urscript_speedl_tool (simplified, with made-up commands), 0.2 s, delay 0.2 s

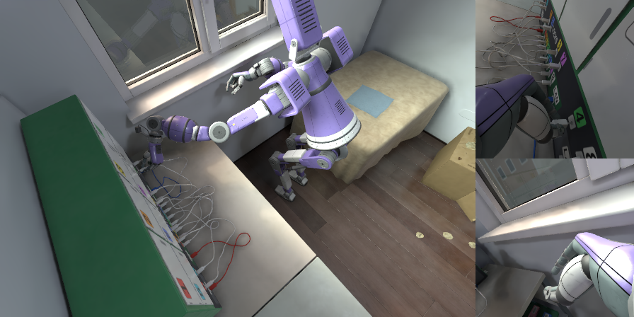R -100 833 976, -56 54 -63, -75 0 67, 12, tips 15 28 124, 15 66 125, 6 44 74, -10 41 66. L -504 884 537, -72 62 -30, -59 -33 73, 1, tips 15 -34 124, 16 -56 126, 7 -45 63, -10 -43 56. Base. Camera 1006, -6 84 54, 100 7 0

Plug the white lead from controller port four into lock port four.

right: speedl(in_tool([0.000, 0.000, 0.000, 0.00, 0.00, 0.00]), a=5)
right: rq_move(223)
right: set_thumb([0.000, 0.000, 0.000])
right: set_index([0.000, 0.000, 0.000])
right: set_middle([0.000, 0.000, 0.000])
right: set_ring([0.000, 0.000, 0.000])
left: speedl(in_tool([0.010, 0.007, 0.012, 0.00, 0.00, 0.00]), a=5)
left: rq_move(255)
left: set_thumb([0.003, -0.069, -0.033])
left: set_index([0.014, 0.066, -0.036])
left: set_middle([0.000, 0.000, 0.005])
left: set_ring([0.000, 0.000, 0.000])
set_base([0.000, 0.000, 0.00])
